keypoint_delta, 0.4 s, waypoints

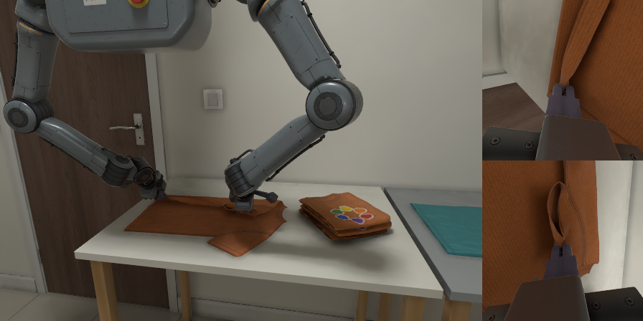R 15 428 970, 11 71 70, 12 -71 70, 3. L -310 438 1117, 11 71 70, -11 70 -70, 4. Base. Camera 467, -1 26 96, 100 2 0

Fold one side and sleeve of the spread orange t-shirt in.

R499512500500503497501497503 L500504499501496504500503497 B500500500
